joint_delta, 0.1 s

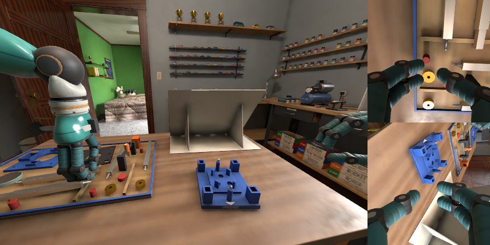R joints 57 65 -45 84 -53 65 106, 515 -187 159, 3 81 -59, 2 59 81, 22, tips 0 -20 146, 12 19 146, -12 19 146. L joints 61 89 -65 124 -97 73 81, 357 338 82, 0 1 -100, 87 49 0, 16, tips 0 19 144, 12 -14 145, -12 -14 145. Torso joints 470. Base. Head 19 17. Camera 196 31 286, 90 32 -30, 33 -94 0

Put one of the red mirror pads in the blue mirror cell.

R500500500500500500500499t500500499i500500500m500500500 L501499500500500502502501t500501502i500495502m500495502 B500500500
